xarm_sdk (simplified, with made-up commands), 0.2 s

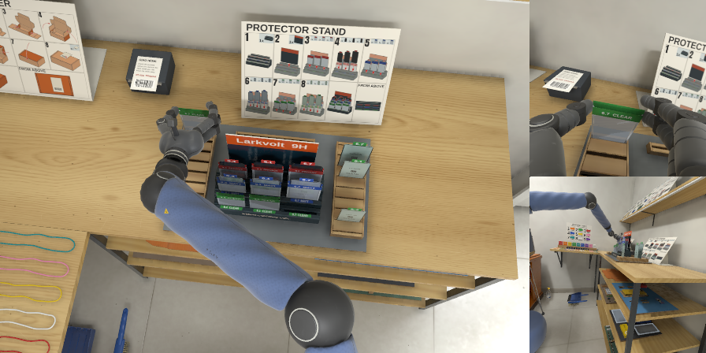R 1160 152 1009, 90 -11 -42, -5 -99 14, 78, tips 0 -52 177, 15 47 178, -15 51 179. Base. Camera 518 -47 2200, 36 0 -93, 1 -100 0
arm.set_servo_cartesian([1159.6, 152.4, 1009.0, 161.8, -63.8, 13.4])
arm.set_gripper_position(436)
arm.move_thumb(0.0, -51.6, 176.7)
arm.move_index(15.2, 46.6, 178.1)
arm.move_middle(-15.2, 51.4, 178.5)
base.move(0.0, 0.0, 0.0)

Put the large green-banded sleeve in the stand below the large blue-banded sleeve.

arm.set_servo_cartesian([1158.9, 151.7, 1034.4, 161.8, -63.9, 13.4])
arm.set_gripper_position(353)
arm.move_thumb(0.0, -50.1, 176.6)
arm.move_index(15.2, 47.3, 178.1)
arm.move_middle(-15.2, 47.5, 178.5)
